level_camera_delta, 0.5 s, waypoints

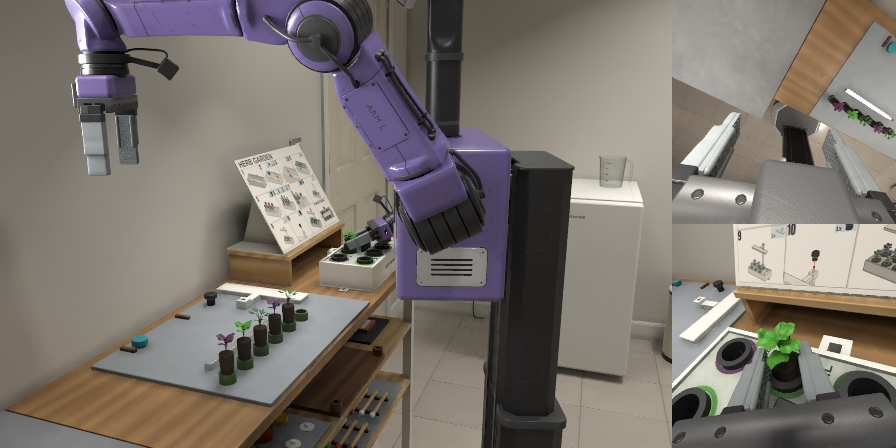R 36 513 1819, -91 39 -13, -14 1 99, 33. L -326 129 912, 0 100 0, 7 0 100, 94. Base. Camera 613, 0 24 97, 100 1 0

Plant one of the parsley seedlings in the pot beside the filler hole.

R551447500500498500500 L500500500 B500500500
